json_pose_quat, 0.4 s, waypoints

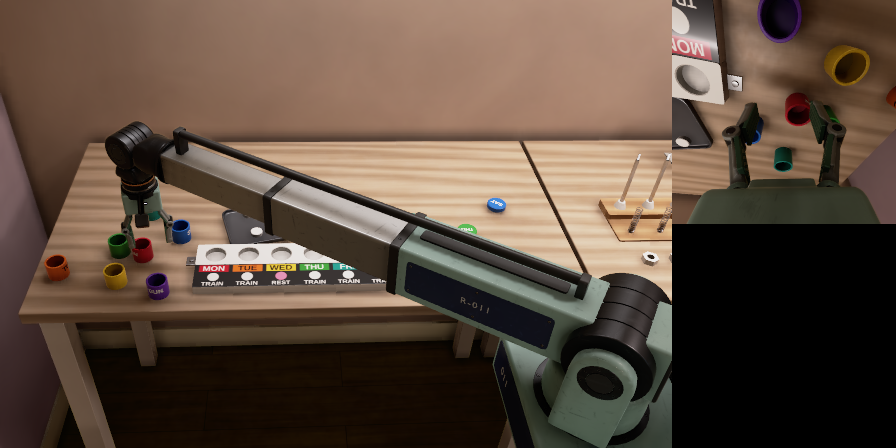R 780 -490 923, -1 0 -100, 97 24 -1, 62. Base. Camera 467 568 1842, -5 -77 -64, -100 4 3
{"arm": {"position": [0.780, -0.490, 0.923], "rotation": [0.002, -0.615, -0.788, 0.002], "gripper": 0.062}, "base": [0.000, 0.000, 0.000]}

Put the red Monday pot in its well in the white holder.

{"arm": {"position": [0.806, -0.512, 0.921], "rotation": [0.002, -0.474, -0.881, -0.001]}}
